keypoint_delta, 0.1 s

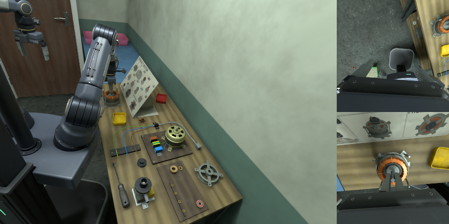R -281 676 1023, 0 100 0, 40 0 -92, 11. L -627 441 885, 0 100 0, 100 0 -9, 110. Base. Camera 780, 11 61 78, 98 -18 0

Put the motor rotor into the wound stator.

R500500500492500519508499480 L500500500 B500500500
